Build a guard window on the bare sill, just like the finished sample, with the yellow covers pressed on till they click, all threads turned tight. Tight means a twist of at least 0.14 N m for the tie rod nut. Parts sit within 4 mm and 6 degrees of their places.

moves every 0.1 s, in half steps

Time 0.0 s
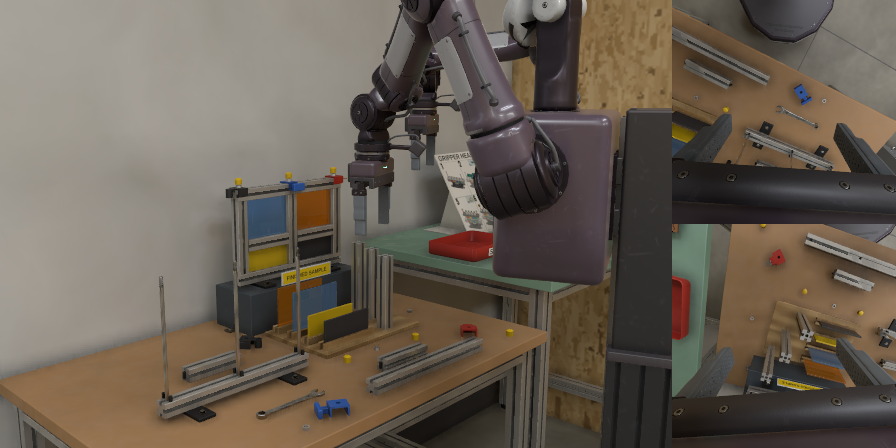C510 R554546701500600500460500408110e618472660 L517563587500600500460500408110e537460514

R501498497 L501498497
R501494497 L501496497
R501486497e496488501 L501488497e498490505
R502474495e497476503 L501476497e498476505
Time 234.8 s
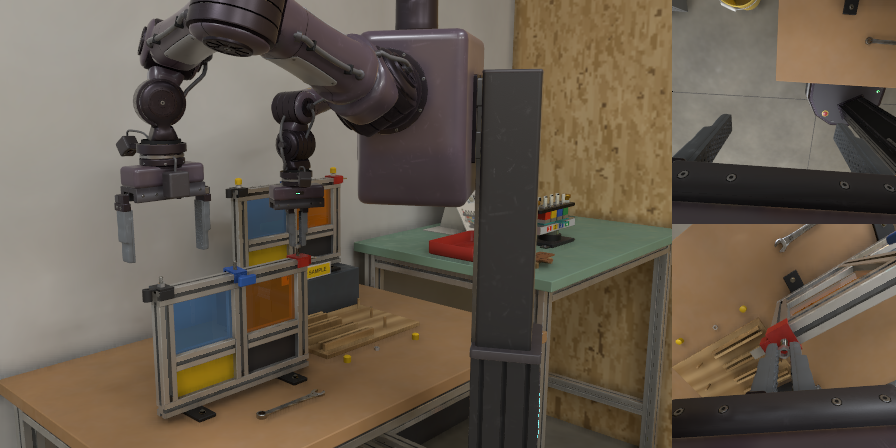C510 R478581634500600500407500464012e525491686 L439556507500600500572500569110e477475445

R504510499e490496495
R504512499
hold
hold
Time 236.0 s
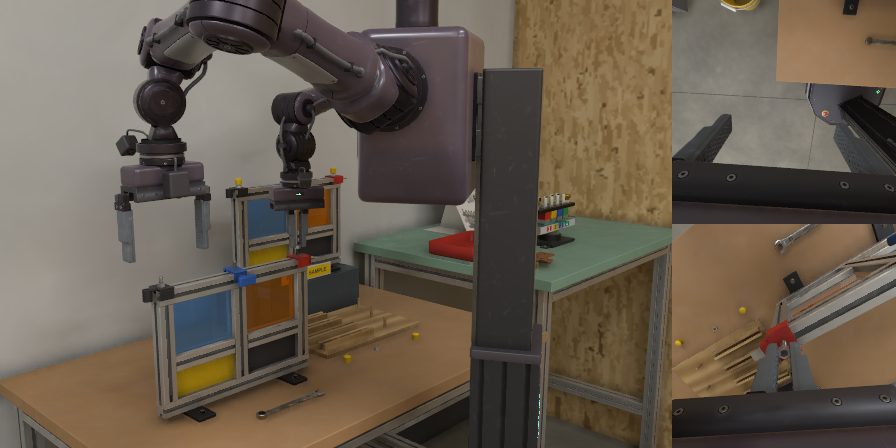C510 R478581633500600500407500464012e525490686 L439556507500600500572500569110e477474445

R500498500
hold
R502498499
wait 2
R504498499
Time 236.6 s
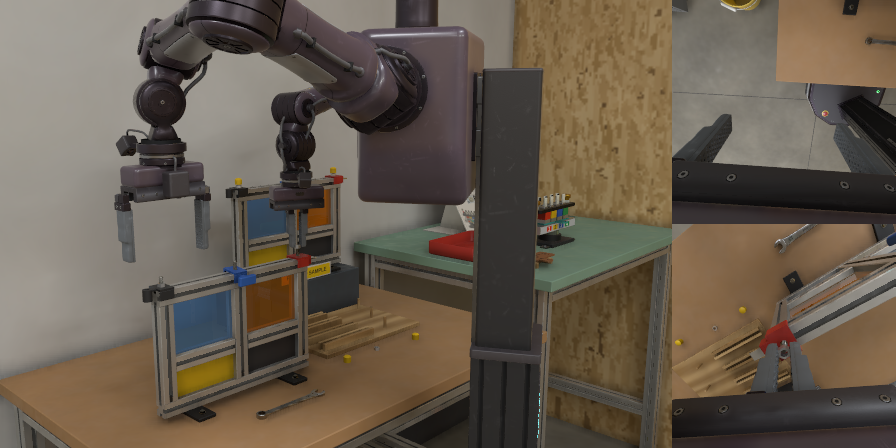C510 R478581633500600500407500464012e524490686 L439556507500600500572500569110e476474445

R504500501
hold
hold
R503498503
hold
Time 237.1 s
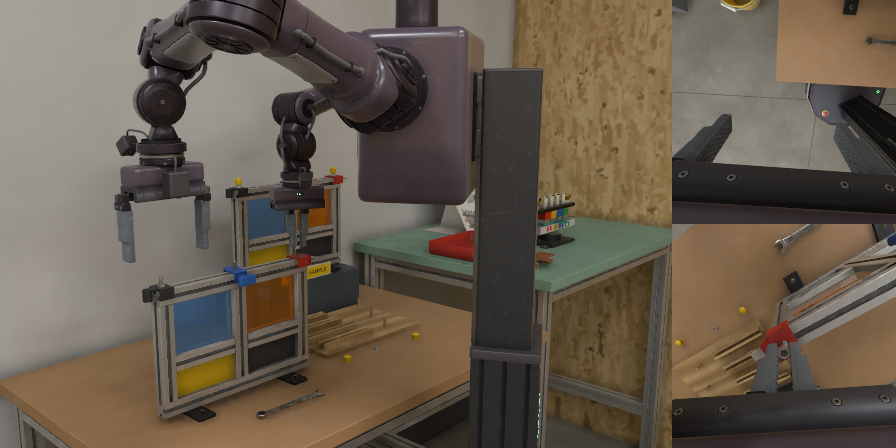C510 R478581633500600500407500464012e525490686 L439556507500600500572500569110e476474445

R503500501
hold
R501502502
R501504502
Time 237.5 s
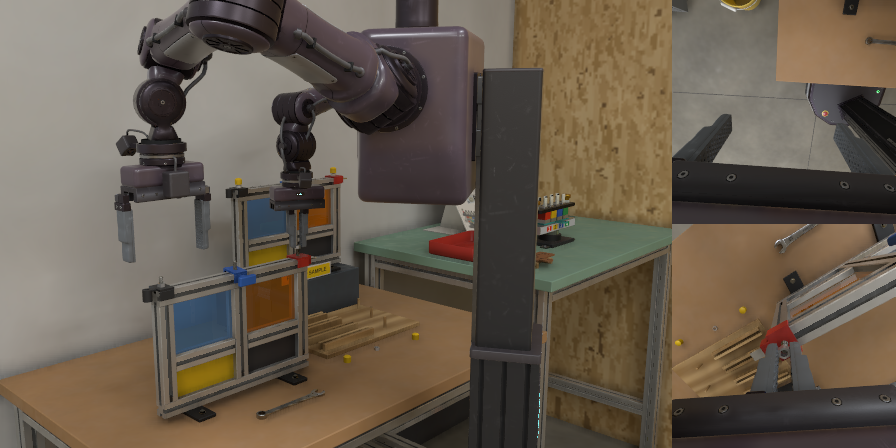C510 R478581633500600500407500464012e525490686 L439556507500600500572500569110e476474445

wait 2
R503500501
hold
R503502501
R503506501
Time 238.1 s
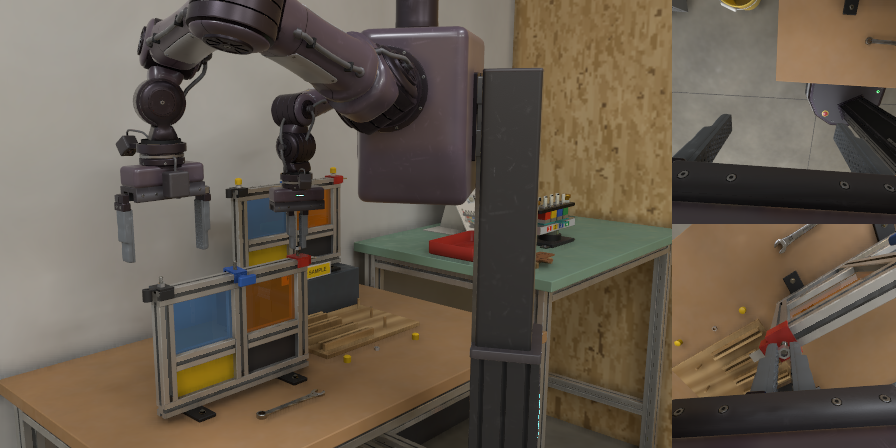C510 R478582633500600500407500464012e525490686 L439556507500600500572500569110e476474445

R503510501
R503512501
R503512501
R503508503
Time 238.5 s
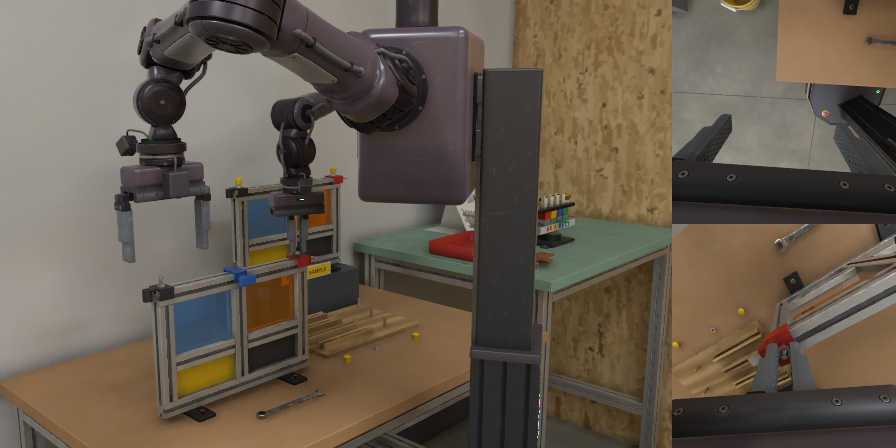C510 R478584633500600500407500464012e524491686 L439556507500600500572500569110e476474445

R503506503502508499500
R501508504502546499500
R501508504500588500500
R501508504500606500500e497506499
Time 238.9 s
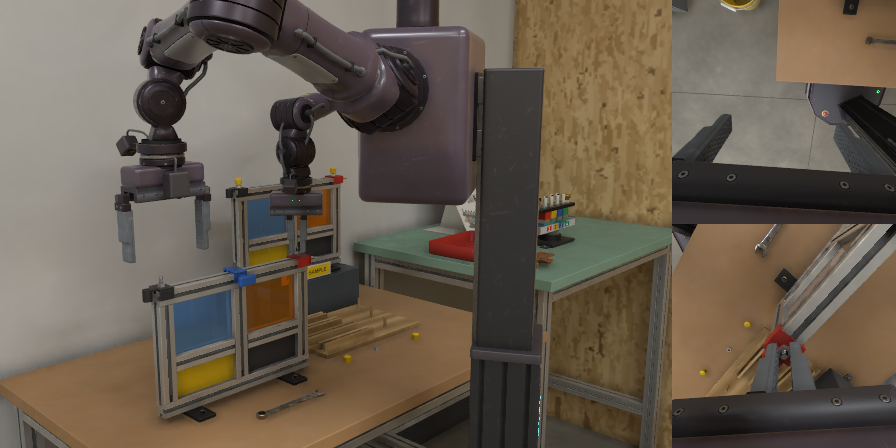C510 R478584633500600500400500508012e524492686 L439556507500600500572500569110e476474445

R501508504500610500500e497506499
R501508504500610500500e497508499
R503508503500610500500e497508499
R503508503502610499500e499506503
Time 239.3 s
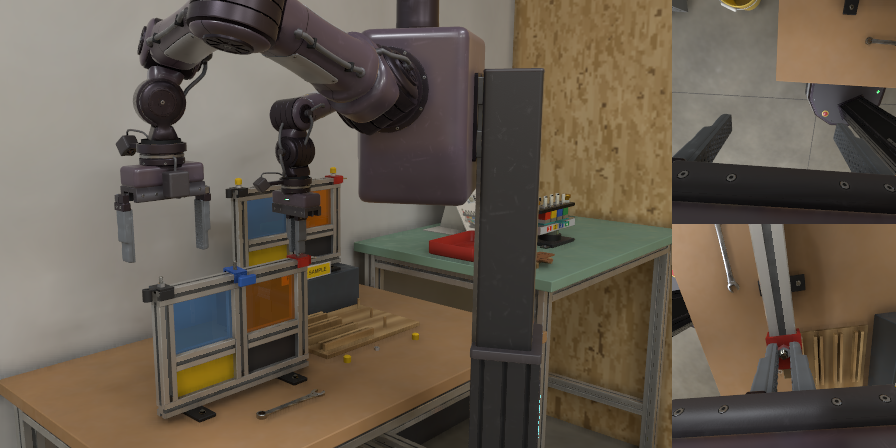C510 R478584633500600500439500579012e524493686 L439556507500600500572500569110e476474445

R503508503502610499500e493496498
R503508503500610500500e497494499
R503508503500612500500e497498499
R505508502500610500500
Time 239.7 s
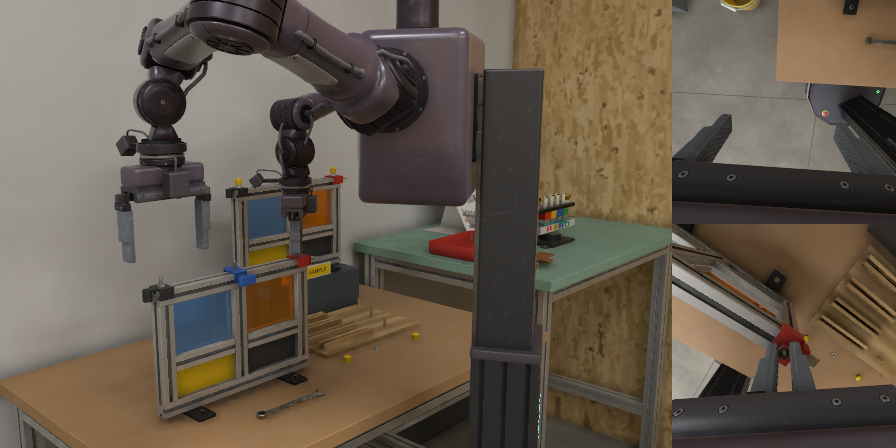C510 R478584634500600500519500598012e524492686 L439556507500600500572500569110e476474445

R505508502500610500500
R505508502499610498500
R505508502499610498500
R504508501500610500500e495496498
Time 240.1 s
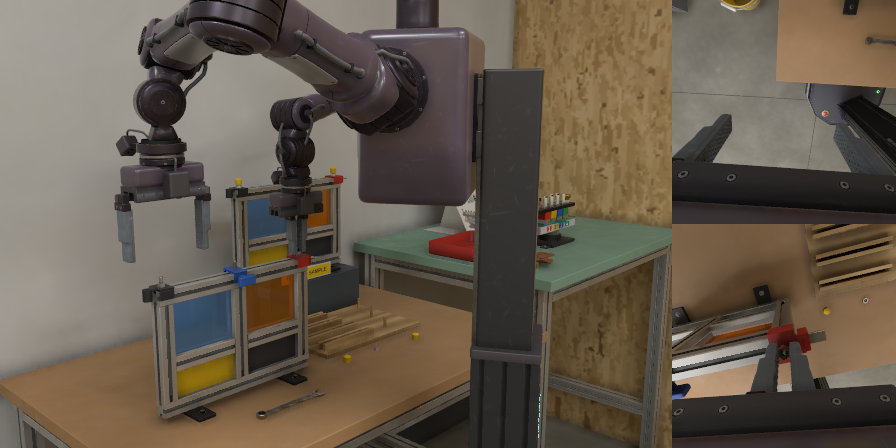C510 R478584634500600500579500561012e525494686 L439556507500600500572500569110e476474445

R504508501502610499500e490488497
R504508501499610498500e495498498
R504506501499612498500e497508499
R504506501500610500500
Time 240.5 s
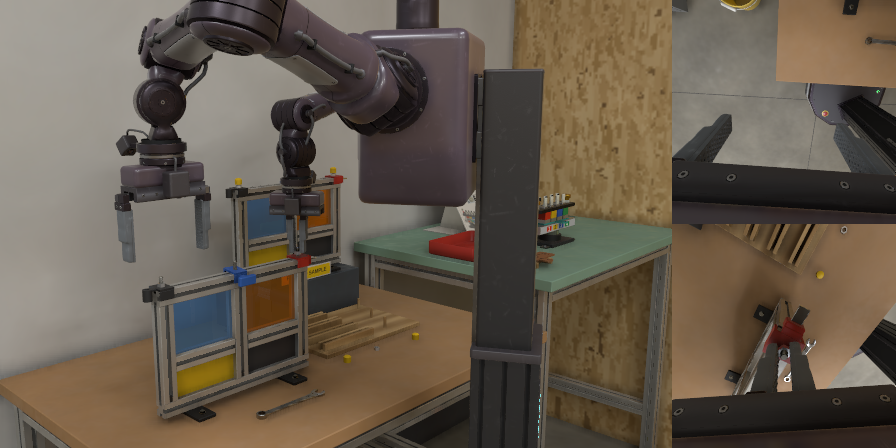C510 R478584634500600500598500481012e525493686 L439556507500600500572500569110e476474445

R504506501500610500500e497504499
R503506501500610500500
R502506499499610498500e493496498
R502506499500612500500e493490498
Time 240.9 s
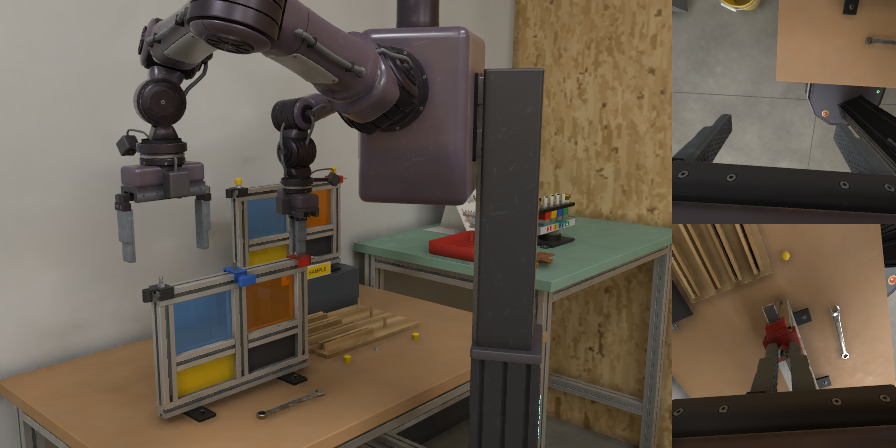C510 R479584634500600500543500410012e525493686 L439556507500600500572500569110e476474445

R502506499500610500500
R503504501500610500500
R503504501500602500511
R501504502500564500500
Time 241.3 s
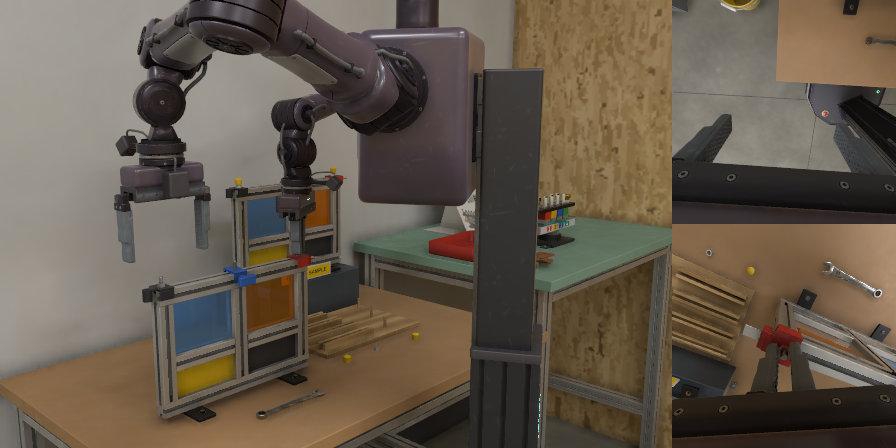C510 R479584633499600500468500405012e525494686 L439556507500600500572500569110e476474445

R501504502500524500500
hold
hold
hold
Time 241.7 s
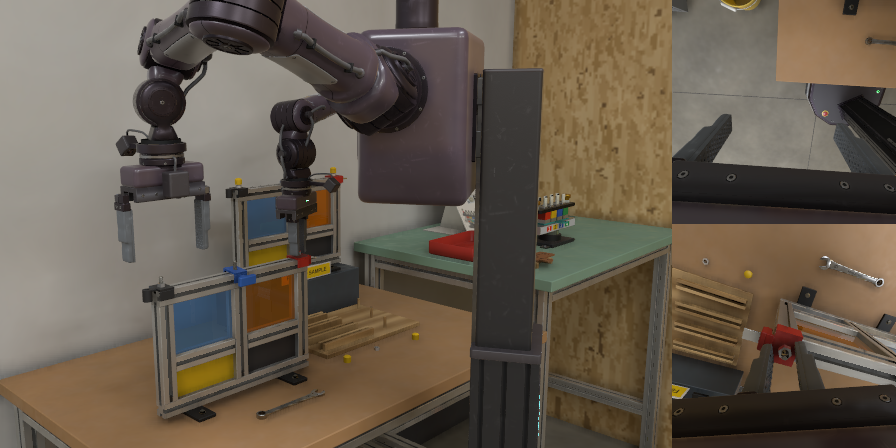C510 R478585634500600500464500407023e525494686 L439556507500600500572500569110e476474445

hold
hold
hold
hold
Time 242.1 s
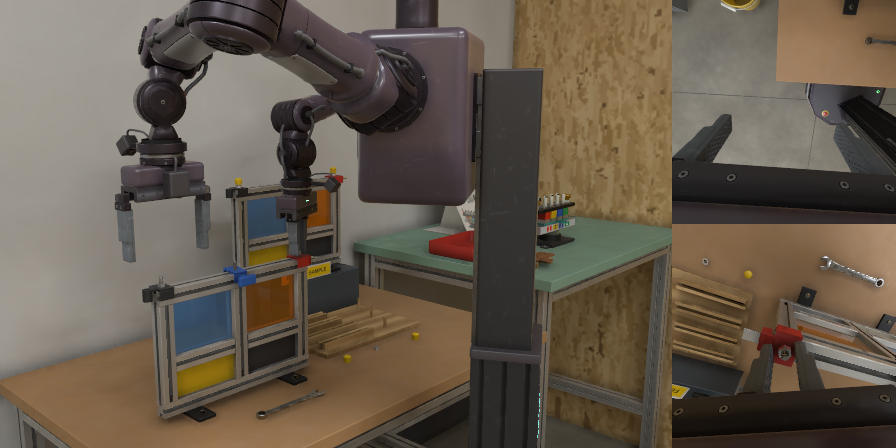C510 R478585634500600501464500407023e525494686 L439556507500600500572500569110e477474445

R503498501500452500500e495490498
R503498501500402500500
R502498499500388500500
R502498499498388501500e497494497
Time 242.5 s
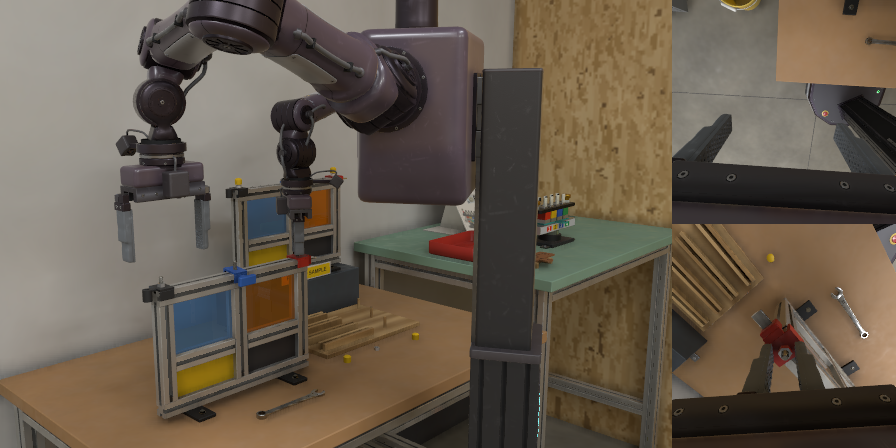C510 R478585634500600500531500405023e524493686 L439556507500600500572500569110e476474445

R502498499498386501500
R503498501500386500500
R503500501500386500500e492492496
R501500502500386500500
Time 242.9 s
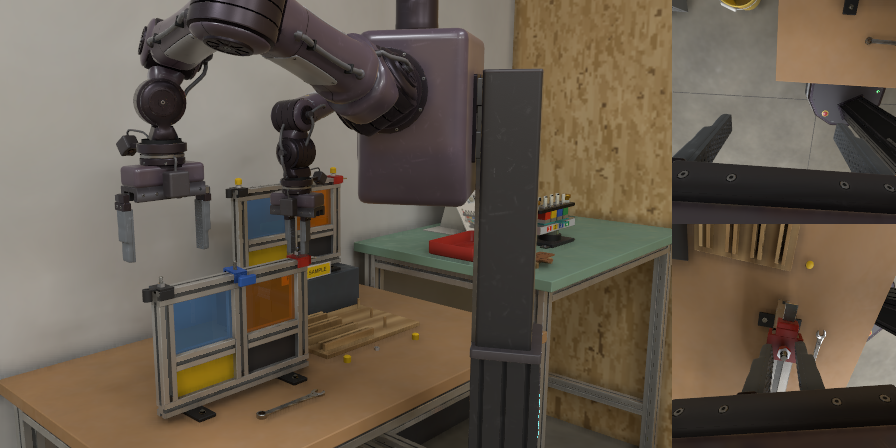C510 R478585634500600500593500464023e524491686 L439556507500600500572500569110e477475445

R500498500501388502500
R502498499500388500500e493490498
R502500499500386500500
R502500499498386501500e495490498
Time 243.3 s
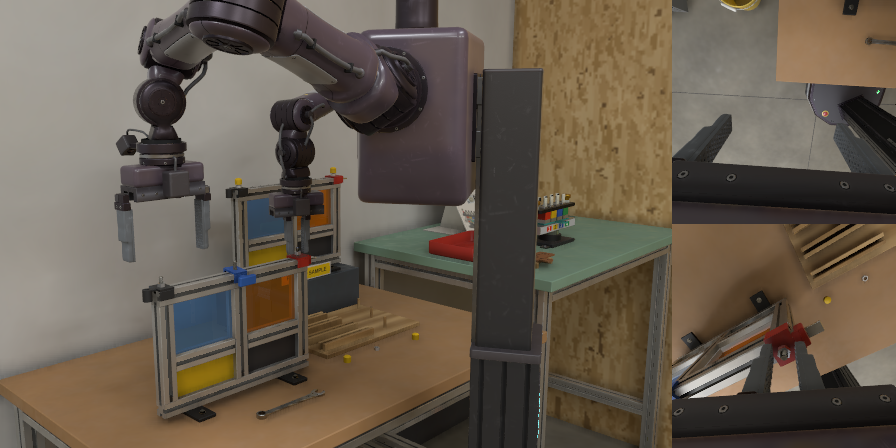C510 R478585634500600500588500548023e523489685 L439556507500600500572500569110e477474445

R502500499498388501500
R502498499500386500500
R502498499500386500500e490490495
R502500499498388501500
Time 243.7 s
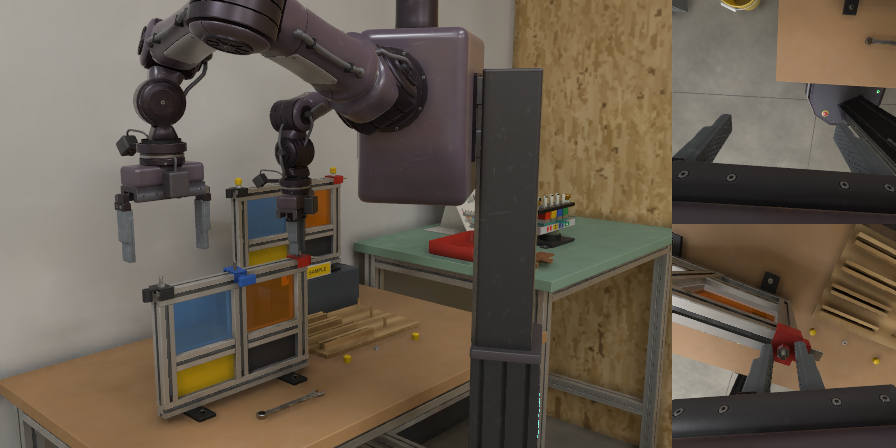C510 R478585634501600500520499598023e522488685 L439556507500600500572500569110e477474445

R502500499498388501500
R502498499499386503500e494488494
R502498499501386502500
R504498499500388500500
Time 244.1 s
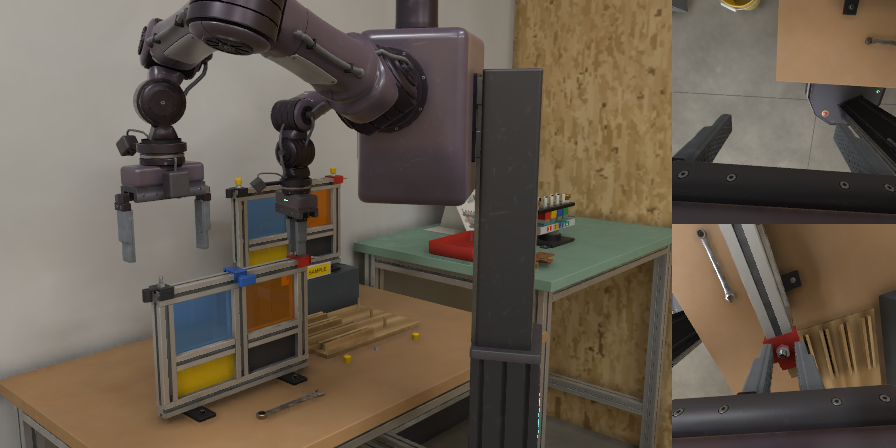C510 R478585634500600501438499578023e522485684 L439556507500600500572500569110e477474445

R504500499500388500500
R502500499498386501500e497488497
R503500501498386501500
R504498501500394500477e501506502
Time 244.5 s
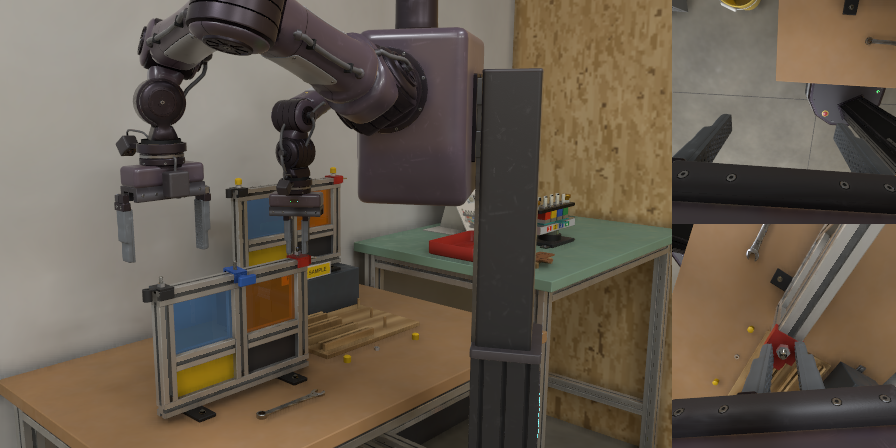C510 R478585634500600500400500503023e522483684 L439556507500600500572500569110e477474445

R504498501500436500500
R502500499500478500500
hold
hold
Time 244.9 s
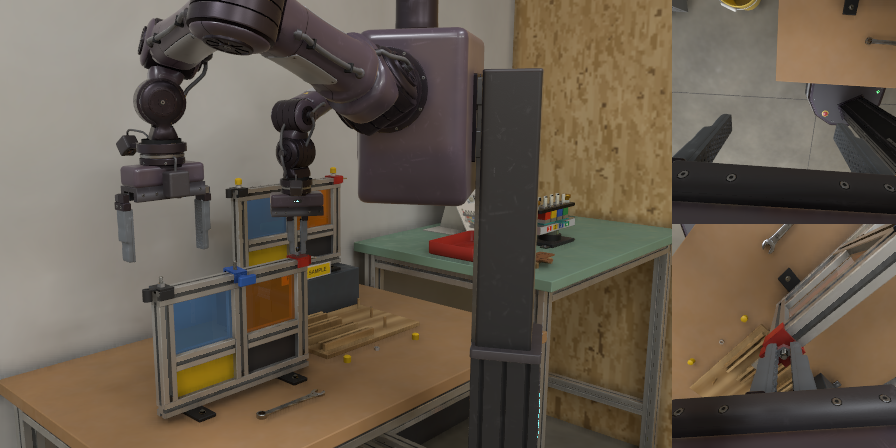C510 R478585634500600501401500484013e522485684 L439556507500600500572500569110e477474445

hold
hold
hold
R502498499500550500500
R502498499500598500500
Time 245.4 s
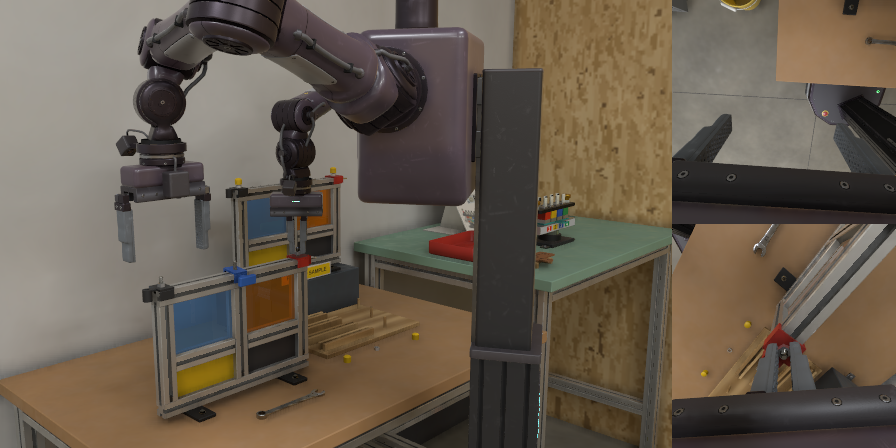C510 R478585634500600501401500511012e522485684 L439556507500600500572500569110e477474445

R502498499500610500500
R502498499500612500500e501506502
R503498501500614500500
R501498502500614500500
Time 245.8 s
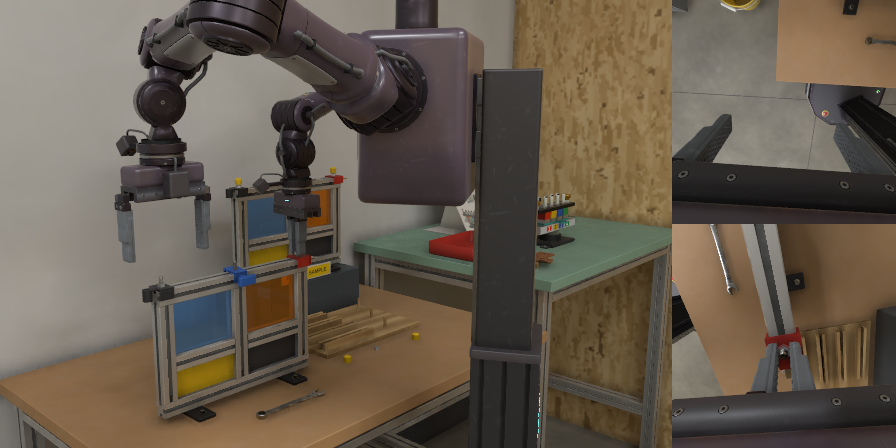C510 R478585634500600500444500583012e523488685 L439556507500600500572500569110e477474445

R501498502502614499500e499506503
R501498502502612499500
R501498502500612500500
R501500502500614500500e500502500
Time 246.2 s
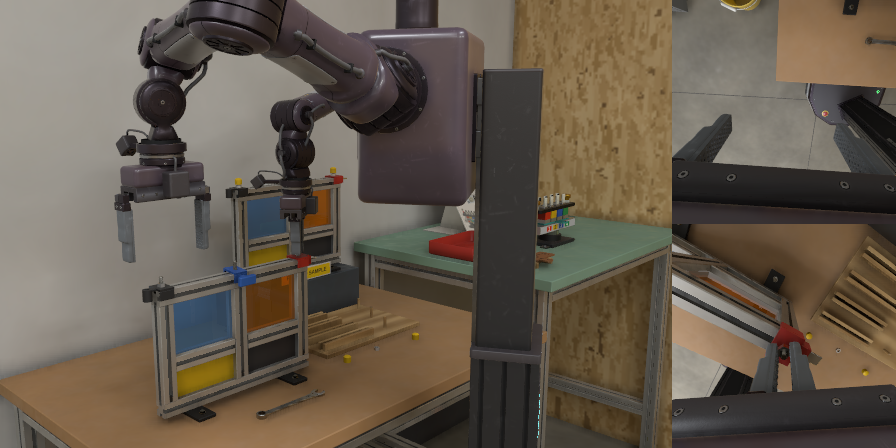C510 R478585634500600500527500596012e523490685 L439556507500600500572500569110e477474445

R501500504502614499500
R501500504502612499500
R503500503502612499500
R503500503502614499500e498502501
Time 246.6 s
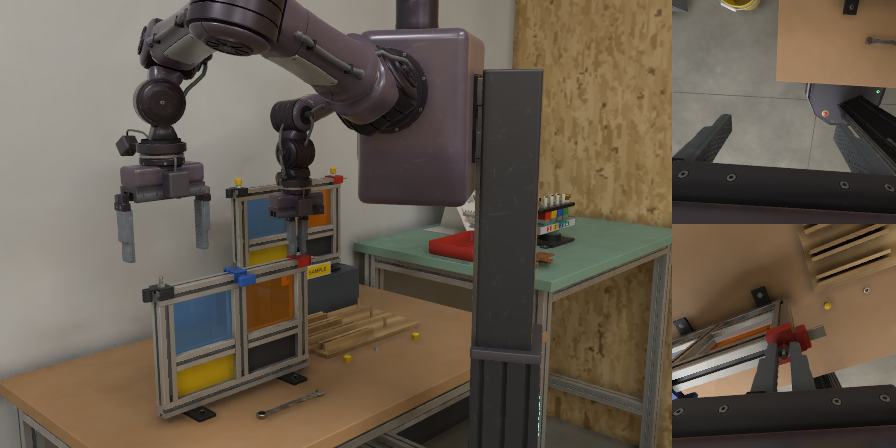C510 R478585634500600500591500542012e524491686 L439556507500600500572500569110e477474445

R503500503502614499500
R503500503502614499500
R503500503502614499500
R503500503502612499500e498502501
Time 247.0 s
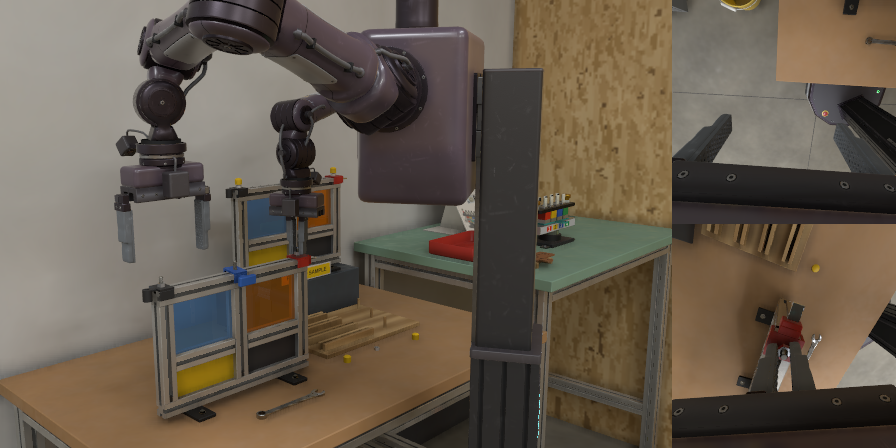C510 R478585634500600500590500457012e525493686 L439556507500600500572500569110e476474445

R503500503502612499500
R505500502502614499500
R505500502502614499500e498504501
R504500501500612500500e495488498
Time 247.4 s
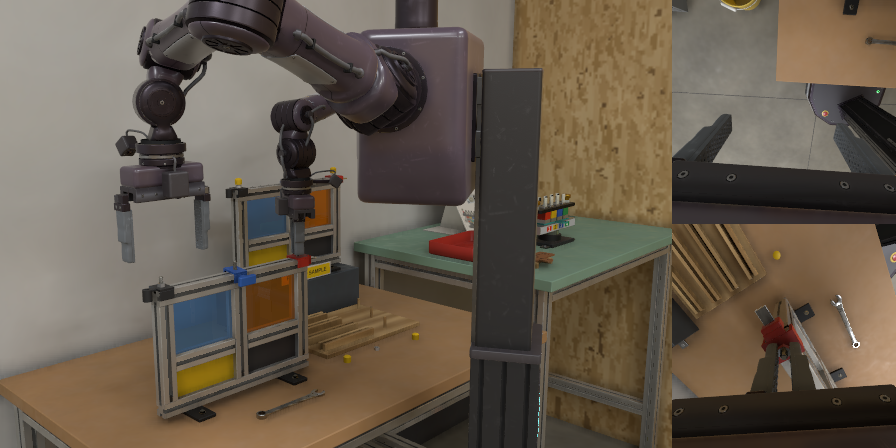C510 R478585634499600500525500403012e525494686 L439556507500600500572500569110e477474445

R504500501500612500500
R504500501502606499511e490498497
R504500501499566498500
hold
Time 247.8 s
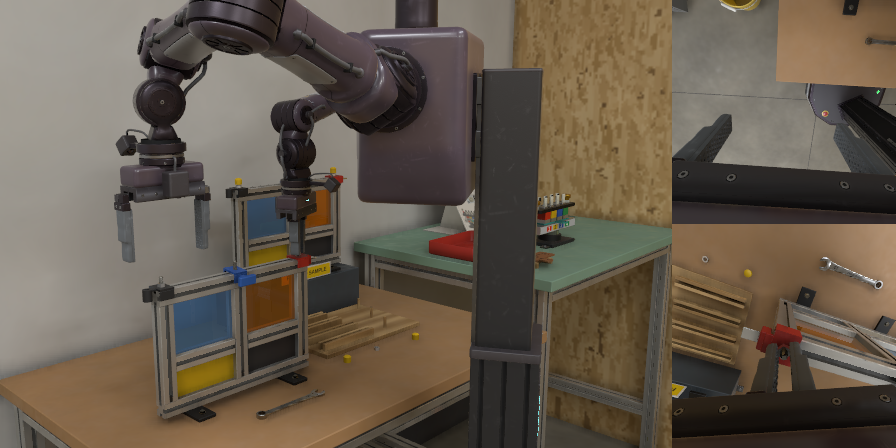C510 R478585634500600500465500406013e524493686 L439556507500600500572500569110e477474445

R504500501500502500500
hold
hold
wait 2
R503498501500452500500
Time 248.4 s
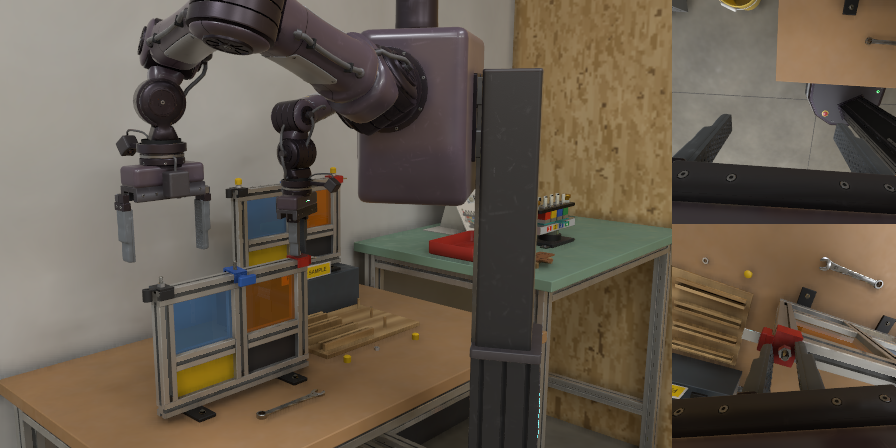C510 R479585634500600500465500406023e524493686 L439556507500600500572500569110e477474445

R503498501500404500500
R503498501500388500500e495492498
R502498499500386500500
R500498500500386500500
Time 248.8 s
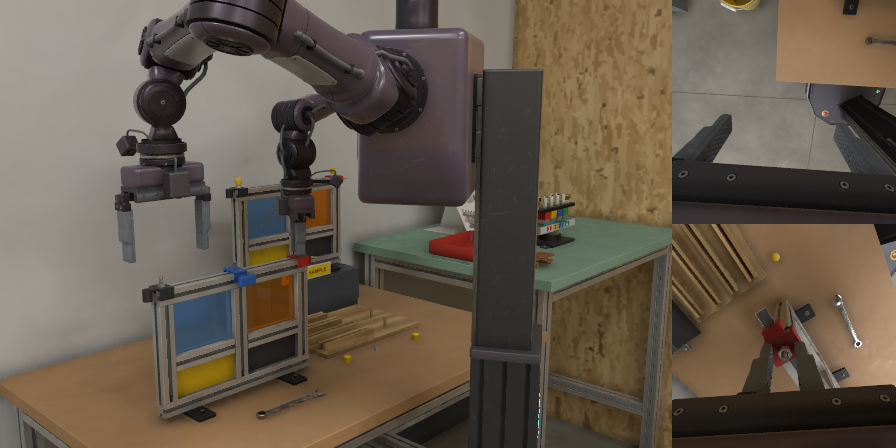C510 R479585634500600500543500410023e524492686 L439556507500600500572500569110e477475445

R501500502498388501500e494492496
R503500501498388501500
R500498500499386503500
R502498499501386502500e492490496
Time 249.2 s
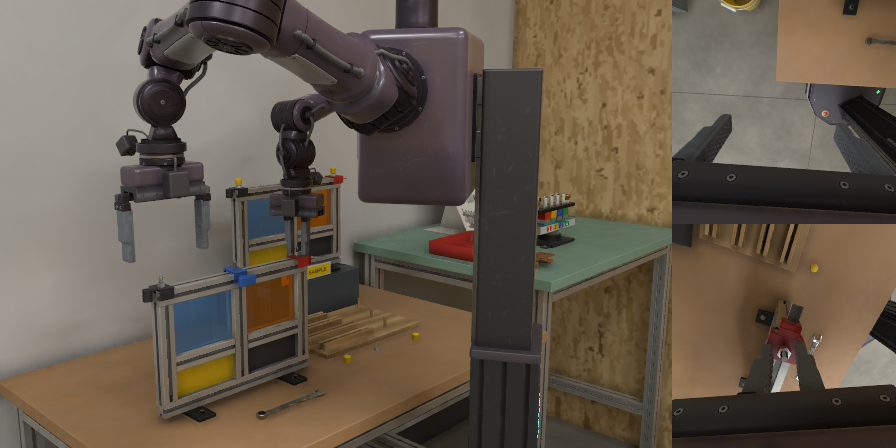C510 R478585634500600500597500475023e524491686 L439556507500600500572500569110e477474445

R502498499501388502500
R500498500500388500500
R502500499500386500500e492490496
R502500499500386500500
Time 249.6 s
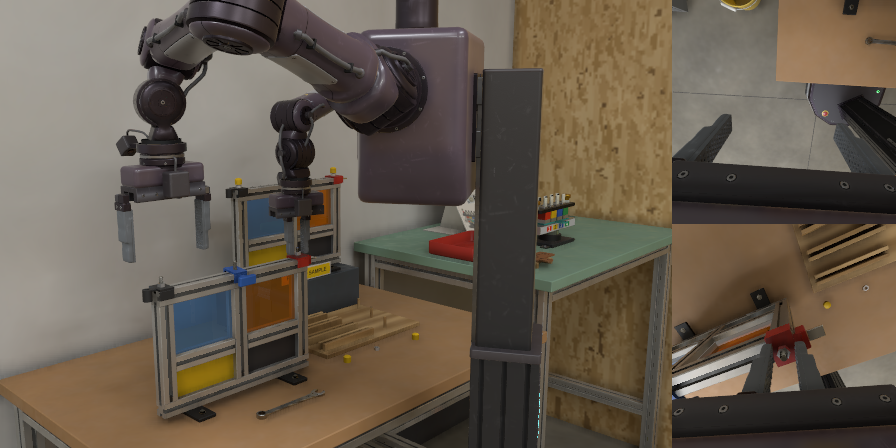C510 R478585634500600500582500558023e523488685 L439556507500600500572500569110e477474445

R502498499500386500500
R502498499498388501500e497490499
R502500499498388501500
R502500499500386500500
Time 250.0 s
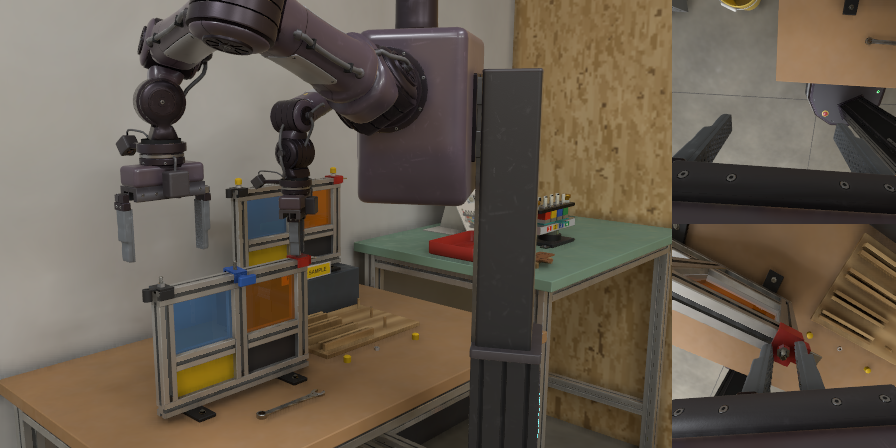C510 R478585634500600500508500600023e522486685 L439556507500600500572500569110e477474445

R502500499500386500500e492488496
R502498499498386501500
R502498499498388501500
R504498499500388500500
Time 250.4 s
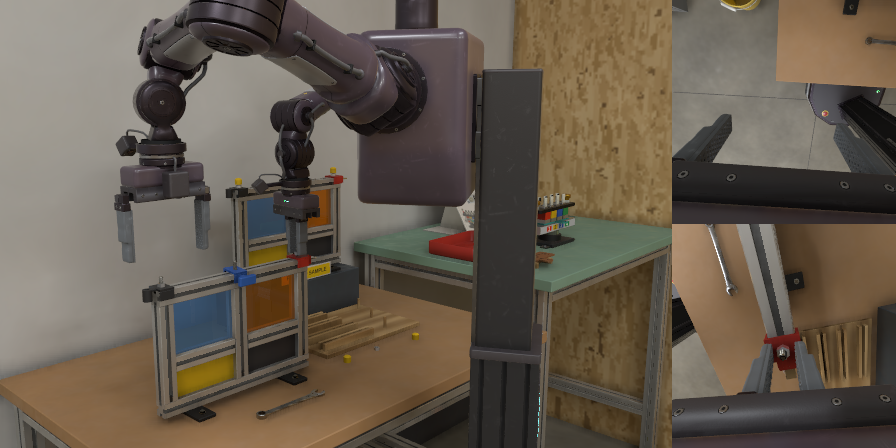C510 R478585634500600500429500570023e522485684 L439556507500600500572500569110e477475445

R504498499501386502500
R502500499498386501500
R503500501498396501477
R504498501500436500500
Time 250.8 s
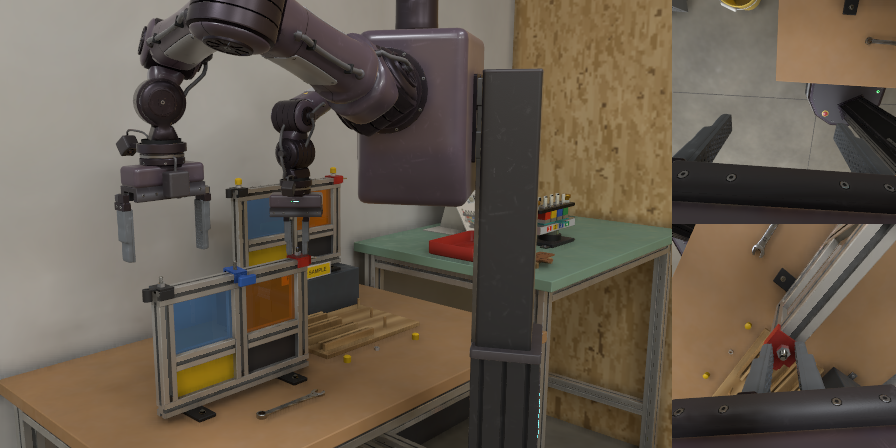C510 R478585634500600500400500493023e522484684 L439556507500600500572500569110e477474445

R504498501500478500500
R502500499500496500500
hold
hold
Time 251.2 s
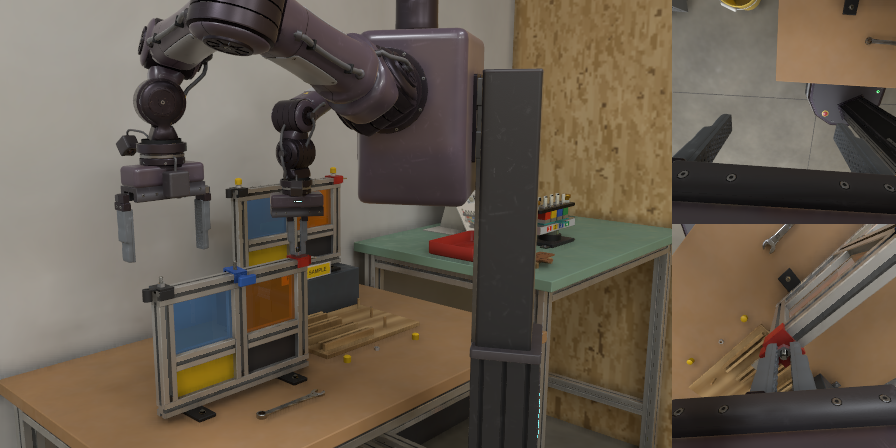C510 R478585634500600501401500483012e521484684 L439556507500600500572500569110e477474445

hold
hold
R502500499500548500500
R502500499500598500500
R502500499500612500500
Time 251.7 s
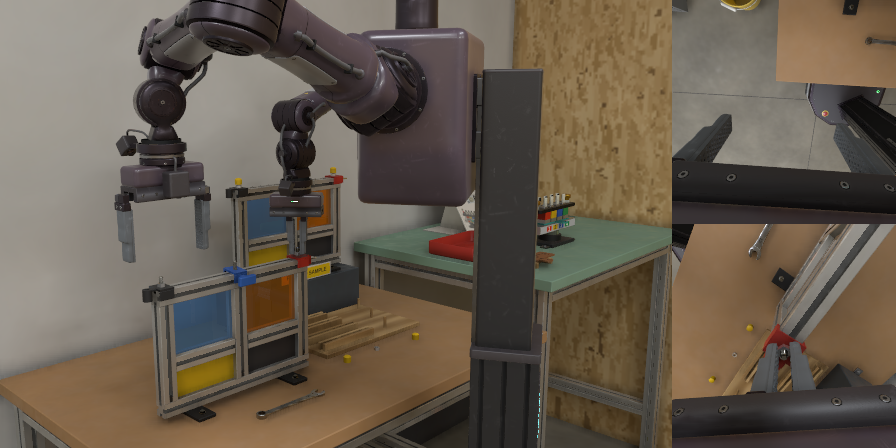C510 R478585634500600501402500520012e522485684 L439556507500600500572500569110e477474445

R503500501500612500500
R503500501500612500500e497506499
R503500501500614500500
R501500502500614500500
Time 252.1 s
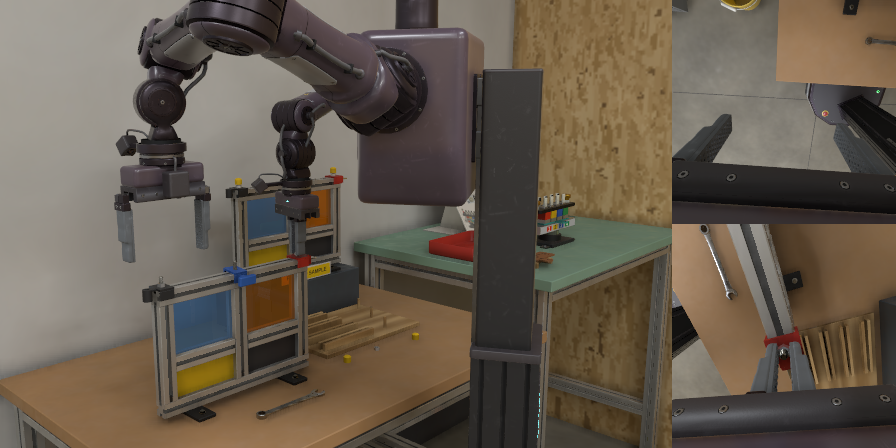C510 R478585634500600500452500588012e523487685 L439556507500600500572500569110e477474445

R501500502499614498500
R501500502502612499500e496504501
R501500502502612499500
R503500501500614500500
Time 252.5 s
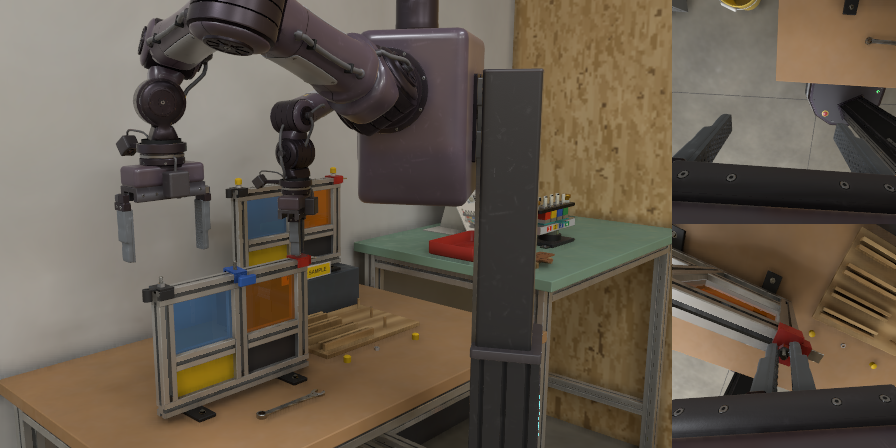C510 R478585634500600500536500593012e523489685 L439556507500600500572500569110e477474445

R503500503500614500500e499506498
R503500503502612499500
R503500503502614499500
R503500503502614499500
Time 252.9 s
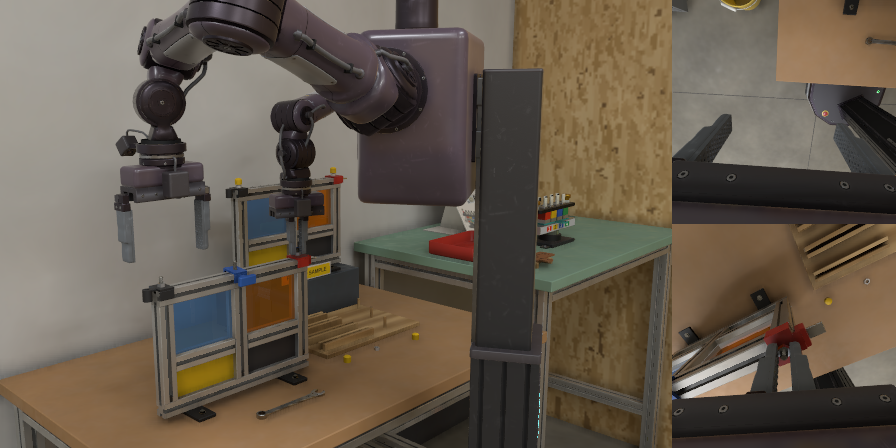C510 R478585634500600500595500532012e524491686 L439556507500600500572500569110e477474445

R503500503502612499500e496500499
R503500503502612499500
R503500503502614499500
R505500502499614498500
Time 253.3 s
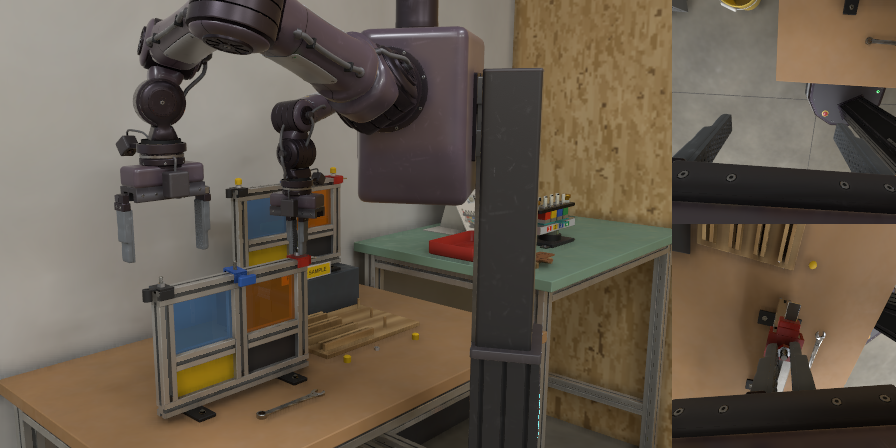C510 R478585634499600500585501448012e525493686 L439556507500600500572500569110e476474445

R505500502499612498500e500504500
R505500502501612497500
R504500501502614499500
R504500501502614499500e493506498
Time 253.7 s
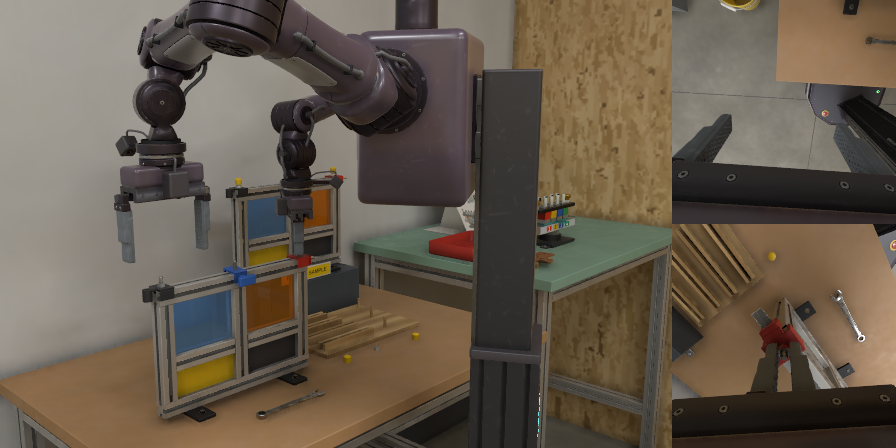C510 R478585634499600500515500401012e525494686 L439556507500600500572500569110e477475445

R504500501500604500511
R504500501500564500500
R504500501499522498500
R504500501499504498500
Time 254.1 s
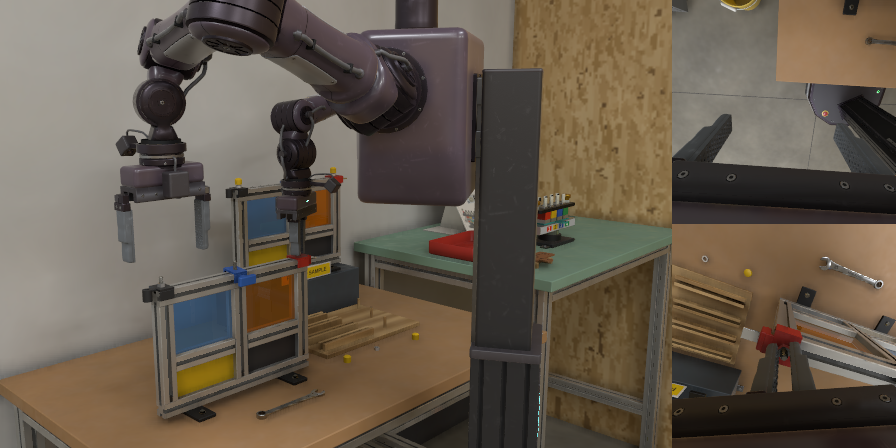C510 R478585633499600500465500406012e525495686 L439556507500600500572500569110e477474445

hold
hold
hold
hold
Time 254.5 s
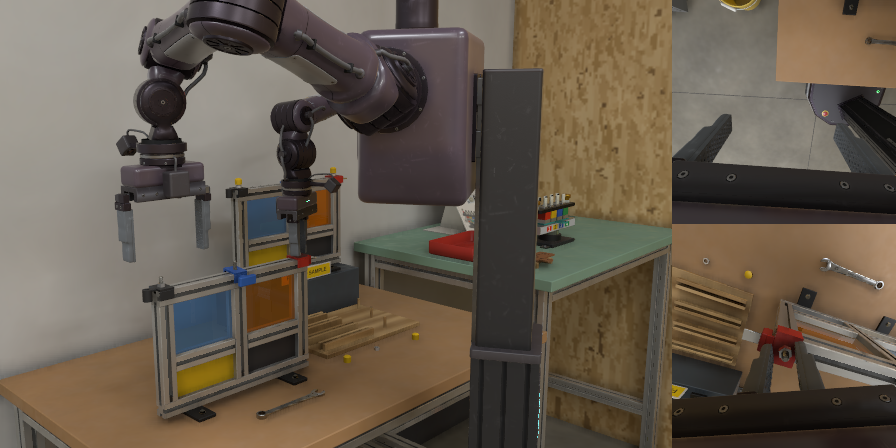C510 R479585634500600500465500406023e525495686 L439556507500600500572500569110e477474445

R502498499500452500500e496492499
R503498501501402502500
R501500502501388502500
R503500501500388500500e495494498
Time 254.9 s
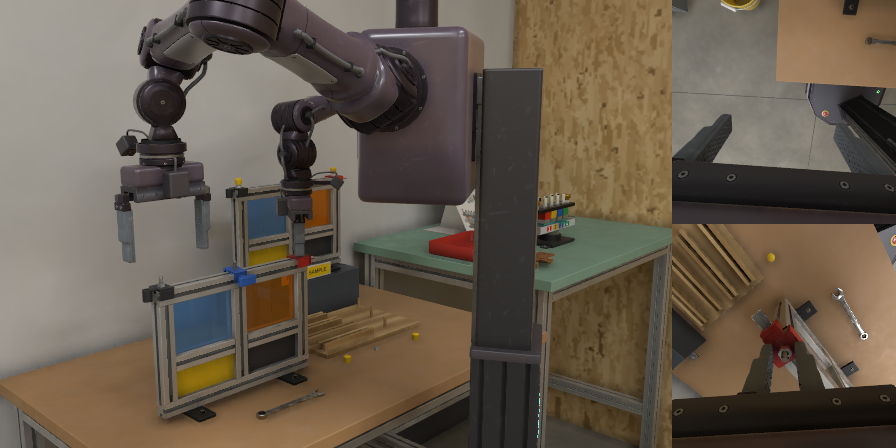C510 R479585634499600501533501406023e525494686 L439556507500600500572500569110e476474445

R502498499500386500500
R500498500498386501500e497490499
R500498500500386500500
R503500501500386500500
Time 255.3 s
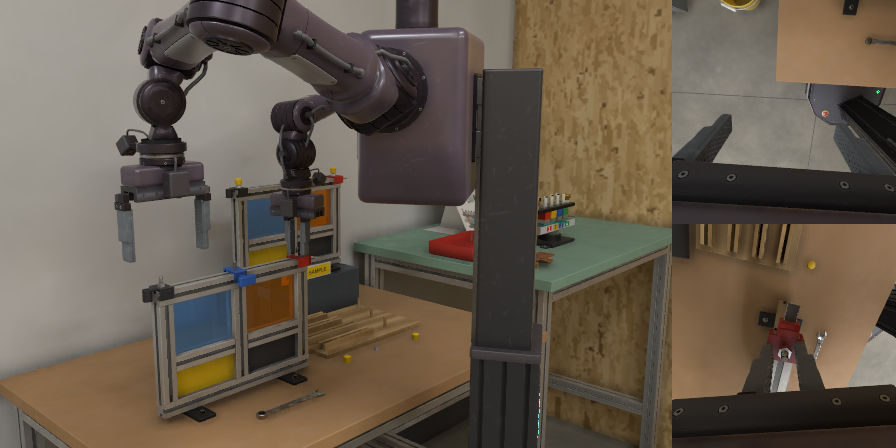C510 R478585634500600500594500465023e524492686 L439556507500600500572500569110e477474445

R502500499500386500500
R502498499500388500500e493488498
R502498499500388500500
R502500499498386501500
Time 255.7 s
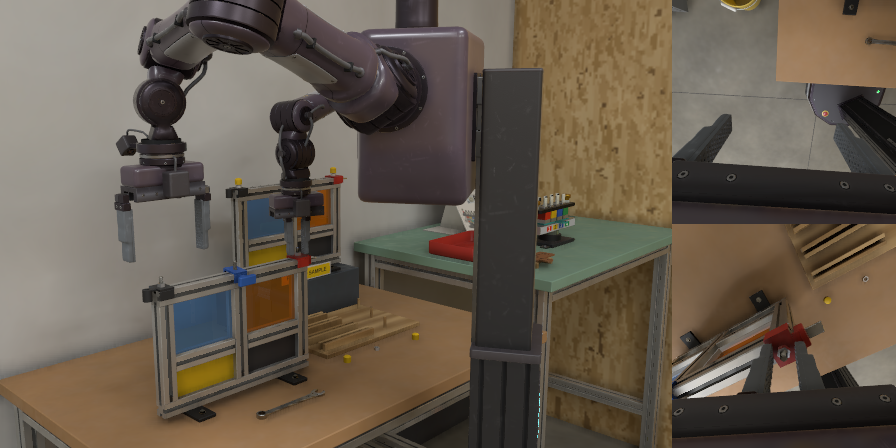C510 R478585634500600500587500549023e523491685 L439556507500600500572500569110e476474445

R502500499498386501500e497492499
R503498501500388500500
R502498499501386502500
R502500499498386501500e495490498
